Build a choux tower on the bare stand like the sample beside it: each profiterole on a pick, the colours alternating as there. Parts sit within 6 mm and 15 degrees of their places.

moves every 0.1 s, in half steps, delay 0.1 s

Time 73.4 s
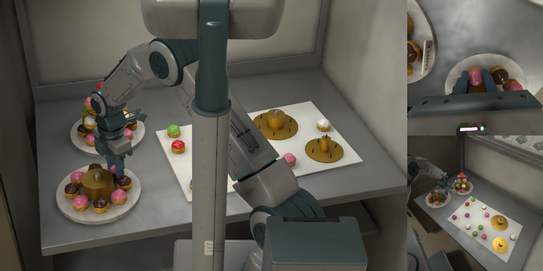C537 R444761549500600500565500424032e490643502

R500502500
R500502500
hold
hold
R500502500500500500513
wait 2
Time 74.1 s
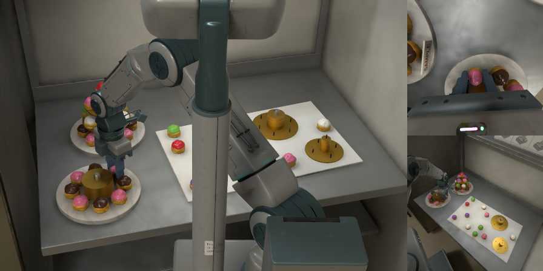C537 R444761549500600500565500424044e490643502

hold
R504486502
R509462507
R517446512500500500522
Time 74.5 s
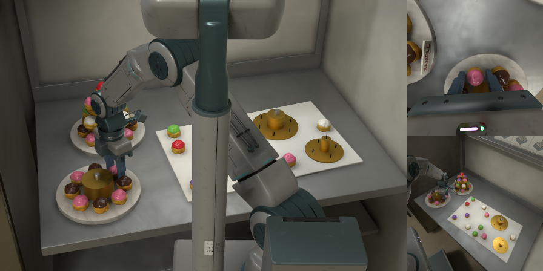C537 R444759549500600500565500424045e491641501

R528446515e534472499
R547462526500498498500
R572480539500496500500
R589492550500496500500
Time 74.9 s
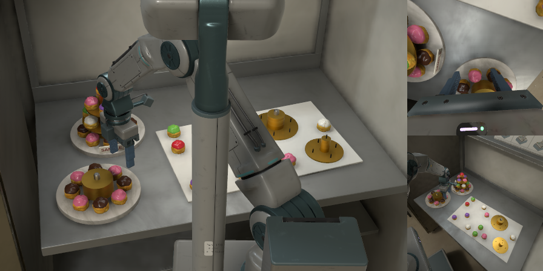C537 R452750554500600500566500424067e499636502

R594496553500496500500
R593500551498496500500
R593498551500496500500
R593498551500496500500
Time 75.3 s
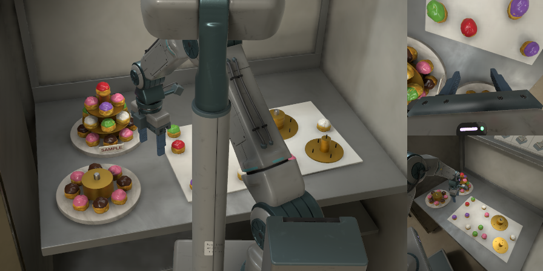C537 R475749566500600500568500427067e510634507

R593498549500496500500
R593498551500496498500
R593496551500494498500
R593498551500494500500
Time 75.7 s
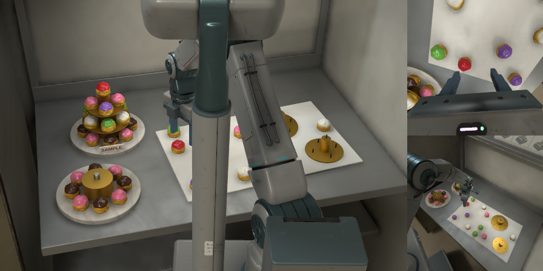C537 R493748576500600500570500429067e521635513

R593500551500496500500
R594498553500496500500
R593498551500496500500
R593498551500496500500
